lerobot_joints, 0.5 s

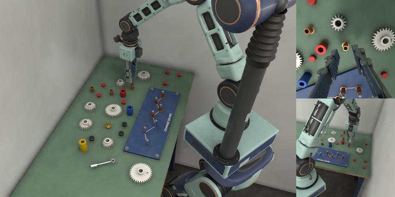R joints -4 32 14 102 -10 47 -5, 511 125 79, 0 0 -100, 47 -88 1, 32. Torso joints 363. Camera -399 715 992, 57 -43 -70, -59 -81 2
{"j1.pos": -4.1, "j2.pos": 32.5, "j3.pos": 13.7, "j4.pos": 101.7, "j5.pos": -10.4, "j6.pos": 46.9, "j7.pos": -4.9, "grip.pos": 23, "t1.pos": 362.7}

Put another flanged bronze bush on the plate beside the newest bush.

{"j1.pos": -4.7, "j2.pos": 36.9, "j3.pos": 12.8, "j4.pos": 102.5, "j5.pos": -11.3, "j6.pos": 42.0, "j7.pos": -4.4, "grip.pos": 23, "t1.pos": 362.8}
